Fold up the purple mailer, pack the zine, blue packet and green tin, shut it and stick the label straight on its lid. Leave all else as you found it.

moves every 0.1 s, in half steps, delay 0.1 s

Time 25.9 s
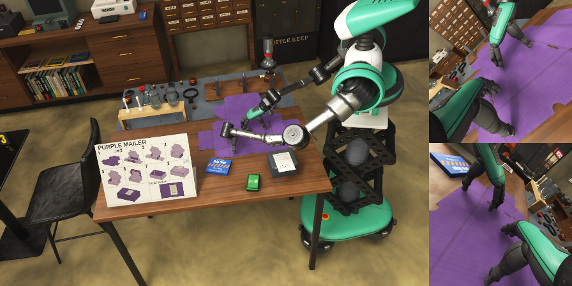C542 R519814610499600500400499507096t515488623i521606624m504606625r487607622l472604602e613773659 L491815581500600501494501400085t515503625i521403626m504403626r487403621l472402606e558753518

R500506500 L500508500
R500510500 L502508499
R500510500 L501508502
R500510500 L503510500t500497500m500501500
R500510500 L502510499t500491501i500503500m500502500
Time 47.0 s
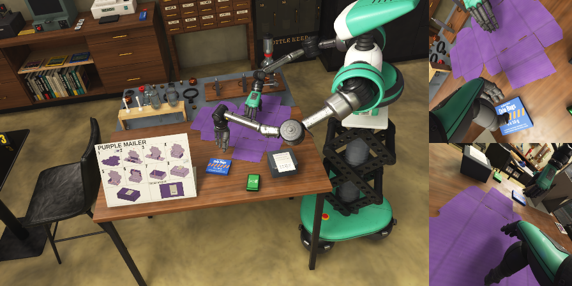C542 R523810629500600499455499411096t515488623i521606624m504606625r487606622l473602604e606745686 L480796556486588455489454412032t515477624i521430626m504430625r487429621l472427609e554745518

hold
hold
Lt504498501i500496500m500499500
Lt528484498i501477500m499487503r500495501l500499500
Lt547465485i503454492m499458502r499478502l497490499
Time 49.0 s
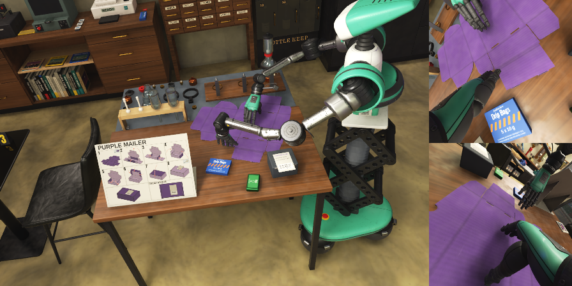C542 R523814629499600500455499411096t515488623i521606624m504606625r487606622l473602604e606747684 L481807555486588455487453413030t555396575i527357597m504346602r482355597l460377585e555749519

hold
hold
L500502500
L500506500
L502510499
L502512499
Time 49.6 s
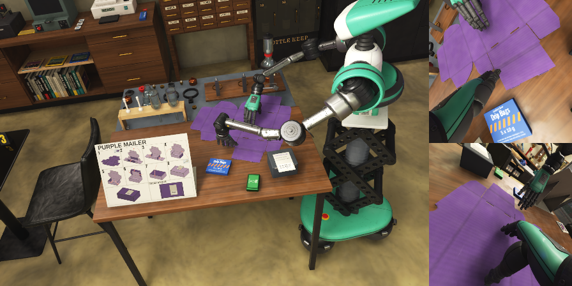C542 R523814629499600499455499411096t515488623i521606624m504606625r487606622l473602604e606747684 L481808555486588455487454412030t555396575i527357597m504346602r482355597l460377585e555749520

L500512500
L500510500
L500510500
L500512500m500500499
L500498500m500500499
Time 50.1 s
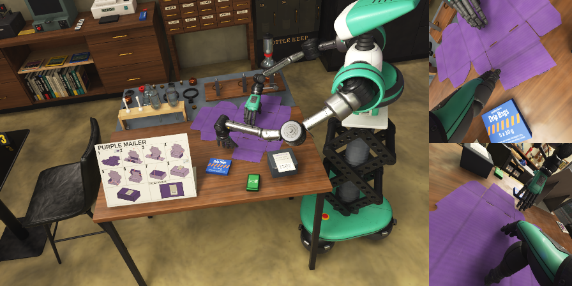C542 R523814629499600500455499411096t515488623i521606624m504606625r487606622l473602604e606747684 L481811555486589456487454412030t555396575i527357597m505346601r482355597l460377585e556749520

Lm500501500
Lm500501501
Lm500500501
Lm500499500
Lm500501501
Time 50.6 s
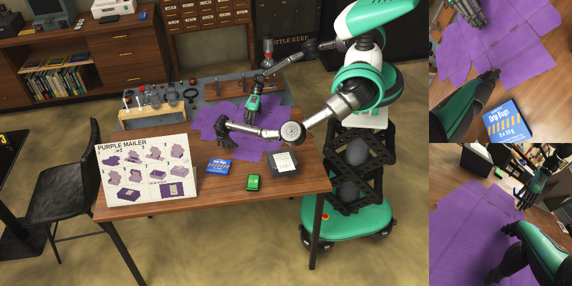C542 R523814629499600499455499411096t515488623i521606624m504606625r487606622l473602604e606747684 L481810555486588456487454412030t555396575i527357597m505346601r482355597l460377585e556749520

R500500500 Lm500501501
R500506500
R500512500
R500514500
R500514500
R501520502 Lm500501501
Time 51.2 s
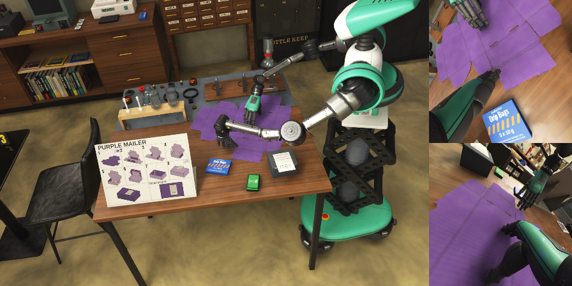C542 R522816629499600499455499411096t515488623i521606624m504605625r487606622l473602604e606748684 L481810555486588456487454412030t555396575i527357597m504346602r482355597l460377585e556749520

R501522502m499502501
R503522500 Lm500501501
hold
hold
Rm498503501
R504526502t501501501m498504502 L498502501
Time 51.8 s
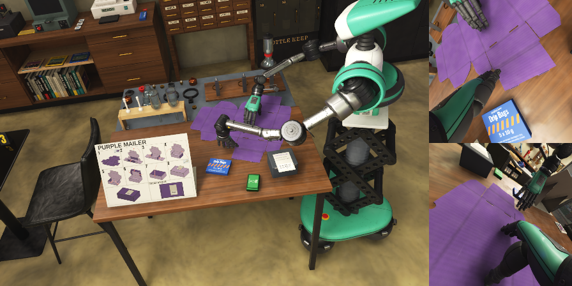C542 R522816629497600497455496411096t515487623i521606624m505605625r487606622l473602604e607749684 L481810555486588455487454412029t555396575i527357597m504347602r482355597l460377585e556749520

R504528502 L499502508499500498500
R502530503t501502501 L500504520m500499500
R501532502m498505501 L501504526497500500500
Rm498506501 L503506525
L501512519506500498500
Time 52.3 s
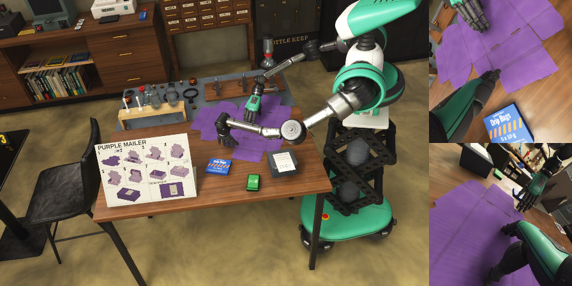C542 R522816629496600497455495411096t515487623i521606624m505604625r487606622l473602604e607749684 L482809558486588455487453413028t555396575i527357597m504351607r482355597l460377585e555749522

R503534500t500503501m497507500 L499520508515500497500m501494493
Rm497508500 L497528500525500494500m501491489
L496534498534500493500m501487485
Rt501504501m497509500 L496536498539502492500m501488486
L496532501539502492500m501488485
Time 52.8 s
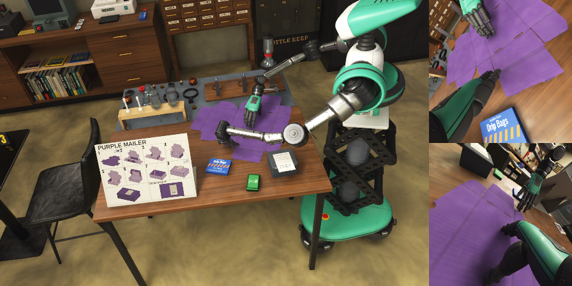C542 R522816629496600497455495411096t515487623i521606624m504604625r487606622l473602603e607750684 L483814558489596474487473405025t555396575i527357597m504355612r482355597l460377585e557752520

Rm497510500 L496524505537502493500m501487484
L497512510531502495500m502487485
Rt501505502m497510500 L498500514525502497500m502487486
Rm496511500 L499490516518502497500m502486484
L500484520m502484483
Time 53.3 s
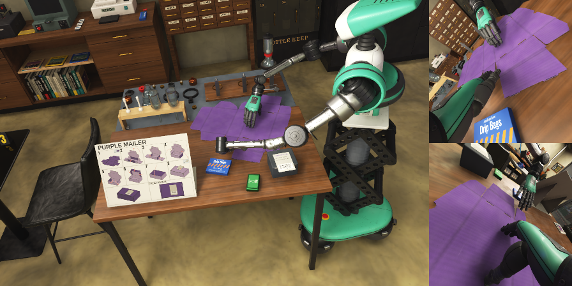C542 R522816629496600497455495411096t515487623i521606624m504606625r487606622l473602603e607749684 L483817558493600502486501401025t555396575i527357597m504356610r482355597l460377585e558754520

Rm497509499 L502480523m502484482
Rt501506502 L505486531499502498500m502487485
Rm499502500 L505496534m502492488
R504532502t501507502m500500501 L506488540491502501500m502498496
R504534502m500498501 L510476545484502502500m501499498
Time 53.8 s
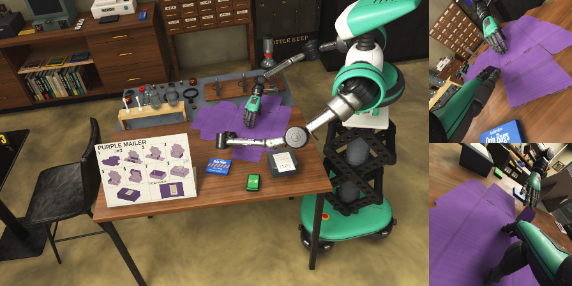C542 R522816629497600498454497411096t515487623i521606624m502613624r487606622l472603603e607749683 L484813564494600505486504401035t555396575i527357597m505336586r482355597l460377585e559754519

Rm500497501 L512472551477500502500m500500501
Rm500495502 L514474554475500503500m500502503
Rt501508502m501494502 L515480558474500504500
Rt501509503m501493503 L513488559471500504500m499505507
Rm501492503 L514502561468500503500m499506509
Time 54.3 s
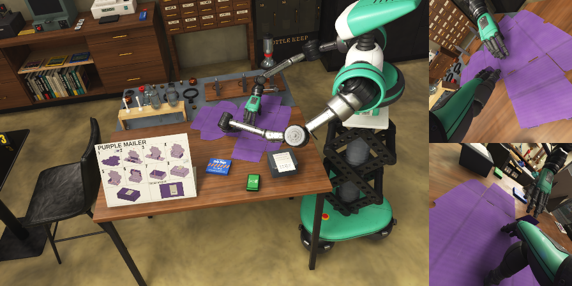C542 R522816629497600498454497411096t515485622i521606624m503613624r487606622l472603603e607749683 L489805577491598485486483402035t555396575i527357597m506337587r482355597l460377585e559755521

Rt500510503m501491503 L513516559465500503500m498507510
Rt500510503m501490503 L512532551466500505500m498508512
Rt500511503m502489503 L506542540471500504500m498508512
Rm502488503 L503532525482500503500m499506508
Rt500512503m502487503 L497512507m499505507
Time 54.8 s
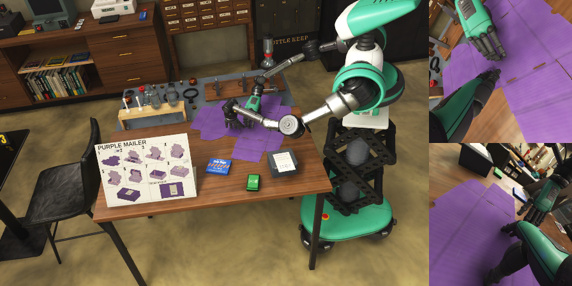C542 R522816629497600498454497411096t516486622i521606624m503612624r487606622l472603603e607749683 L492810589487591460487458410031t555396575i527357597m505344598r482355597l460377585e556753535

Rm502486503 L492492476509502496500m498506507
Rt500513504m502485504 L481462450525500494500m499508509e502496434
R505536504t500514504m502484504 L473432431533500494500e502488420
R508536504t499515504m502483504 L476422426530498493500m501500500
Rm501482504 L514444433513484493500m501496496
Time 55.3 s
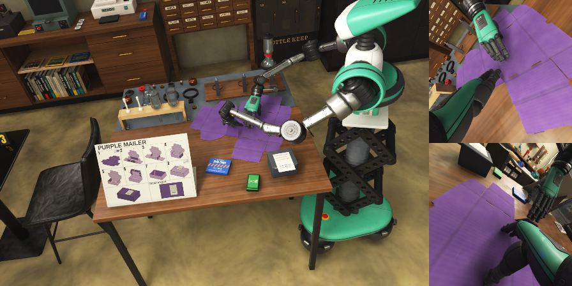C542 R521816629496600497454496411096t516485622i521606624m504611624r487606622l472603603e607749683 L489800580489597477485475404027t555396575i527357597m503352607r482355597l460377585e556752525

Rt499516504m501481504 L555474443493468493500m501495495
Rm501480503 L585496447480460492500
Rm501479503 L590500447477458492500
Rt498516504 L591502449477458489500
Rm502478503 L591502455479456488500
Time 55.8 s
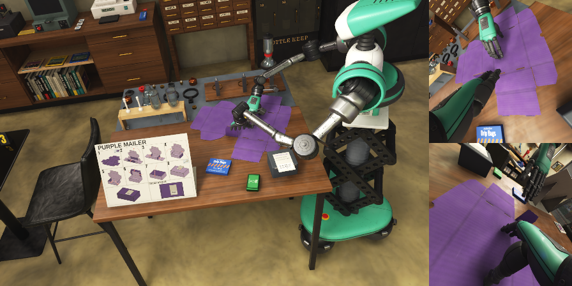C542 R522816629496600497454496411096t516485622i521606624m504611624r487606622l472603603e607749683 L507794564502594467513467407030t555396575i527357597m504347602r482355597l460377585e565754503

Rm502477503 L594506480483456490500
Rm502476503 L597512512490456493500
L600514529493454493500
Rm502475503 L601514534495454494500
Rt497517504m502474503 L599516532495454494500
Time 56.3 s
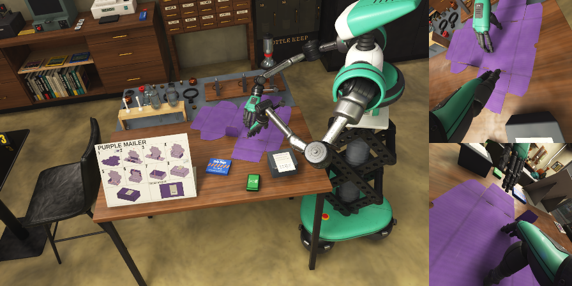C542 R521816629496600497454496411096t516485622i521606624m504610624r487606622l472603603e607749683 L534796563522590462546456423030t555396575i527357597m504347602r482355597l460377585e574754492

Rm502473503 L599516532494454492500
L599514532494454492500
Rm502472503 L599514535494454495500
Rt497516504 L590514546495456496500e514538529
Rm501471502 L580512563499456498500
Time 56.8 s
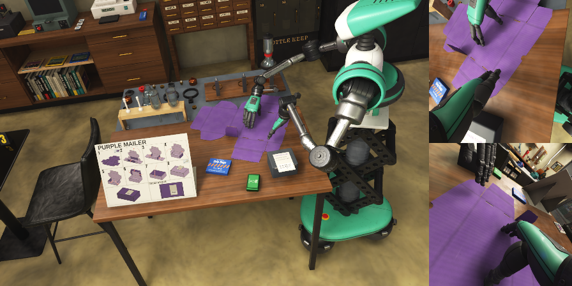C542 R521816628496600497454496411096t515485622i521606624m504609625r487606622l472603603e607749683 L562800572540587471571451449030t555396575i527357597m504347602r482355597l460377585e581761492

L570512577500454500500
L567512583500454500500
L565512584500454500500
Rm501479502 L566512581501456502500
Rt499514503m501481502 L552522566501464502500
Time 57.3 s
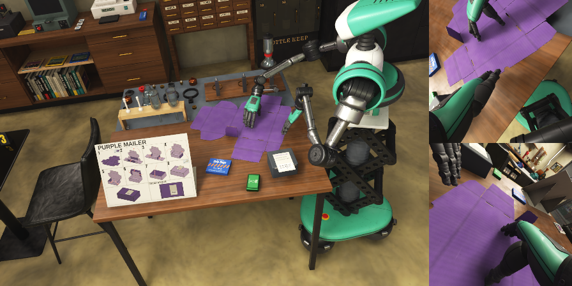C542 R521816628496600497454495411096t514487623i521606624m504601625r487606622l472603603e607749683 L581803592547588489586452482030t555396575i527357597m504347602r482355597l460377585e585775510

Rm501483502 L534530544500476500500
Rm501485503 L514524522500488500500
Rt499512503m501487503 L501510509
Rm500488503
R509538506t499510502m500490503
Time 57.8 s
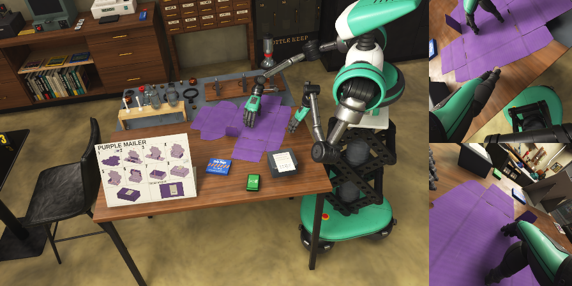C542 R522816629496600497454495411096t514488623i521606624m505599626r487606622l472603603e607749683 L588808600547588496588453495030t555396575i527357597m504347602r482355597l460377585e590781520

Rt499509502m500491503
Rt500508502m500492503
Rt500507502m500494503 L496502501
Rt500506501m500495502
Rt500505501m500496502 L494502502
R506538505t501504500m500498502 L491504501
Rt501504500m500499502
Rm499500502 L493502500
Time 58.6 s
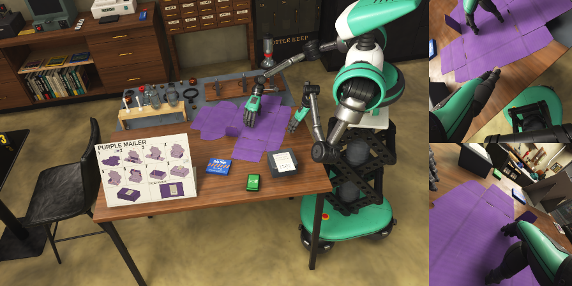C542 R522816629496600497454495411096t514489623i521606624m505600626r487606622l472603603e607749683 L588808600547588496588453495030t555396575i527357597m504347602r482355597l460377585e590781520

Rt501504501m499501502
Rm499502502
R507536503m499503501
Rm499504501
Rt502504501m499505501
Rm499506501
Rm498507501
Rt503503501m498508500
Rm498508500
Rm498509500
Rm498510500
Rm498511500
Rt504502501
Rm498512499 L496502501
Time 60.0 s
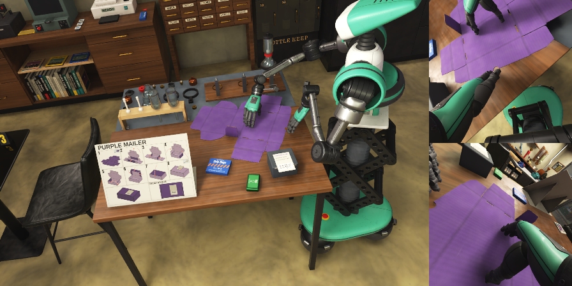C542 R522816629496600498455496411096t514491623i521606624m504602626r487606622l472603603e607749683 L588808601547588496588453495030t555396575i527357597m504347602r482355597l460377585e590781520

Rm498512499 L496508501
L496512501
Rt504502500 L496512501
Rm499504500 L497512500
Rm499501500 L497514500
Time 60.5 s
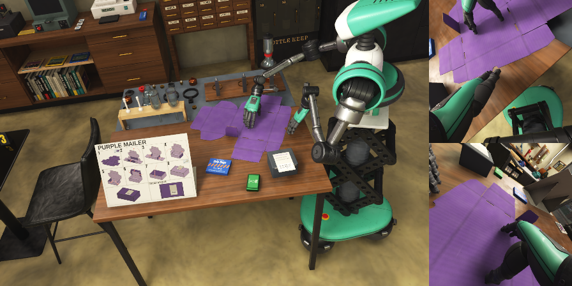C542 R522816629497600499455497411096t515489623i521606624m503614625r487606622l472603603e606749683 L587810601547588497588453495030t555396575i527357597m504347602r482355597l460377585e590781519

Rt505502501m500498501 L496514501
Rm500495501 L496500501m500499499
Rm501494502
Rm501493502 Lm500499498
Rm501492502 Lm500500499
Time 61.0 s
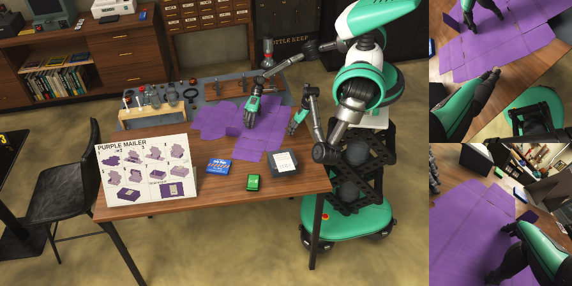C542 R521816629497600499455498411096t515488622i521606624m503614624r487606622l472603603e606749683 L587811600546589496588454495030t555396575i527357597m504345601r482355597l460377585e591781519

Rm501490503 Lm500501501
Rm501489503
Rm501488503
R509534506m501487503
Rm502485503 L494502502m500501501
R510536507t505504501m502484503 L485502503500502497500
Rm502483503 L478502504m500501501
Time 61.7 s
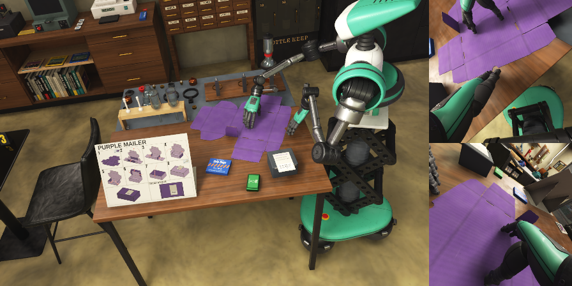C542 R521816628497600499455497411096t515487622i521606624m503613624r487606622l472603603e606749683 L587811600547588497588453495030t555396575i527357597m504346601r482355597l460377585e591781519

Rm502482504 L473502507
Rm501481504 L479506508501500504500
Rm502480504 L489514505501500512500
Rm502480503 L497522502502500520500m503496496
R509538506m502480503 L501528502504500529500m504494494
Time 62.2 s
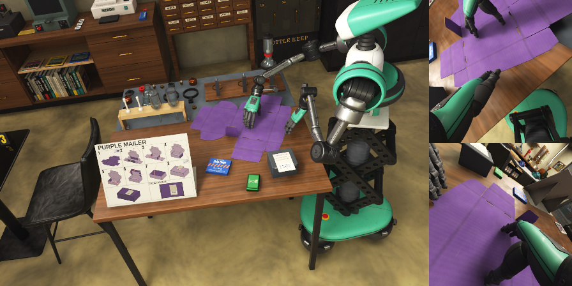C542 R521816629496600498455497411096t515488622i521606624m503610624r487606622l472603603e606749682 L584811601542590497590457494026t555396575i527357597m502354609r482355597l460377585e589780519

Rm502480503 L504530502504502536500m505492492
R512540506 L504530502504502539500m505490490
R512540506t504504501 L500522503502500538500m506489489
L495512503503500532500m506488487
Rt503504501 L489500505504502526500m505487486
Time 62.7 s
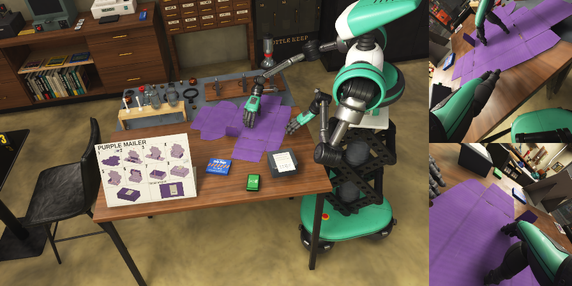C542 R521816629496600498454496411096t516488623i521606624m504605625r487606622l472603603e606749683 L585818601512599499599488494025t555396575i527357597m503356611r482355597l460377585e592781517

L486490505502502520500m506486484e488496504
Rt503504500 L483480507m506485483
Rm502485503 L479474508501502504500m506484481
L473474510m506483480
Rt504505501m502485503 L465478513500504497500m506482478
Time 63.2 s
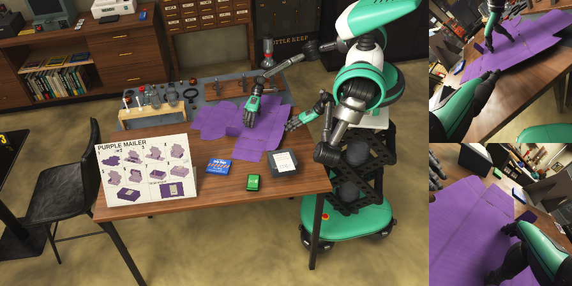C542 R521816629496600498454496411096t515488622i521606624m504605625r487606622l472603603e606749683 L584816601498600500600502494025t555396575i527357597m503355610r482355597l460377585e591781518

Rt504504501m502485503 L456480514500504493500m506482477
L454476515499502488500m504489483
Rm502486503 L454470515498502484500
R512540506 L453470517499502481500m501495492
Rm502487503 L450470516498502477500m500497495
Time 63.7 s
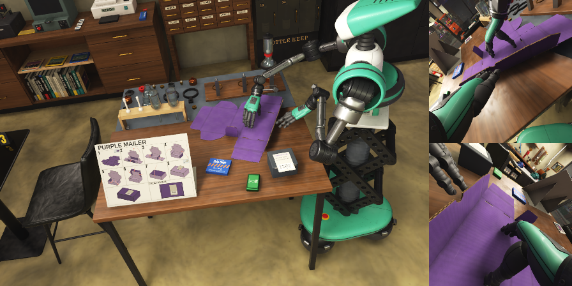C542 R521816629496600497454496411096t516487622i521606624m504605625r487606622l472603603e606749683 L576810604506600499600494493033t555396575i527357597m508339592r482355597l460377585e587780520

L450472516499500474500m500498497
L448474517497500472500m499499498e474490529
Rm501487503 L447478516499500471500m499499498
L444484515498500470500m498499499
Rm501488503 L444494515498500470500m498500501
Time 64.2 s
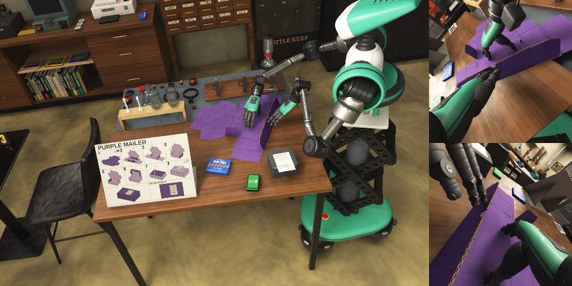C542 R521816629496600497454496411096t516488622i521606624m504605626r487606622l472603603e606749683 L565803608529596498595471493033t555396575i527357597m507341594r482355597l460377585e582778527

R511540505m502488502 L455498513498500477500m498501502
L475500506499500488500m498501502
R511538505 L504498495500502500500m499501501
L532494482501504509500m499500500
Rm502489503 L545494463501512509500m499501501
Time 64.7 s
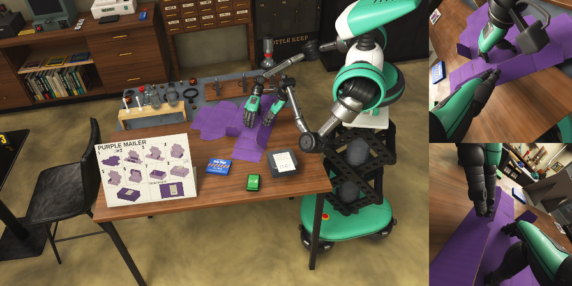C542 R521816629496600497454496411096t516488622i521606624m504605625r487606622l472603603e606749683 L559801610542591497590457493031t555396575i527357597m505343598r482355597l460377585e579777532

L545498443500524500500m499501501
Rm501489502 L530504425498536494500m499502501
Rm501489502 L511510413498546494500m499498496
L494514406500552497500e504456382
L484516403500556500500m500499498e506440378
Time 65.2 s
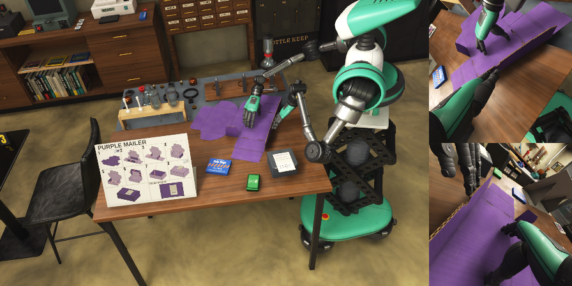C542 R521816629496600497454496411096t516488622i521606624m504606625r487606622l472603603e606749683 L568801594538591487587459471029t555396575i527357597m504349605r482355597l460377585e583775513

Rm501490503 L483516401500558500500m500496494
L483516401499558498500m501497496
L475514410500556500500
L461512422503552500500m501498498
Rm501491502 L451512429503550500500
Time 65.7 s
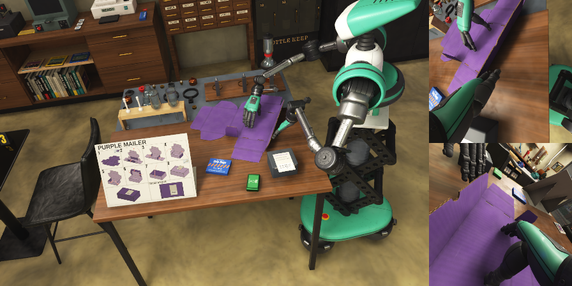C542 R521816629496600497454496411096t516488622i521606624m504606625r487606622l472603603e606749683 L564804568527591470561459432029t555396575i527357597m504348604r482355597l460377585e586756484

L449510433503550500500m500498497
L449510433501552502500m500498497
L449510433502550503500m500499499
L461508449504538502500m500501501
L480504475
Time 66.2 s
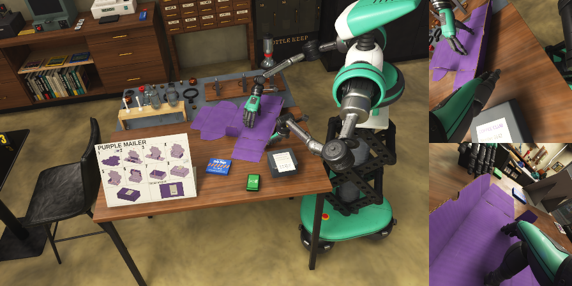C542 R521816629496600498454496411096t516488622i521606624m504606625r487606622l472603603e606749683 L551806550511592463524462411031t555396575i527357597m505345600r482355597l460377586e587737472

Lm500501501
Rm502492503
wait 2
Rt502504501
L498502501
Rm501492502
hold
